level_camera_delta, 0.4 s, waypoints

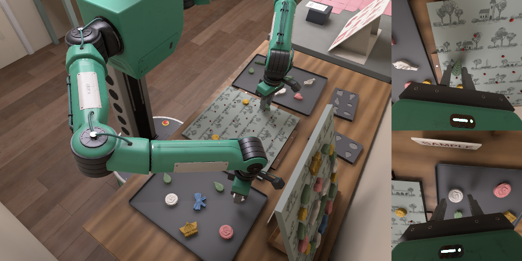R 137 767 378, 0 100 0, -36 0 -93, 53. L 278 761 755, 0 100 0, -78 0 -63, 25. Base. Camera 810, 0 77 63, 100 0 0

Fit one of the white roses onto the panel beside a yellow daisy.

R501500501 L501500501500500499475 B500500500
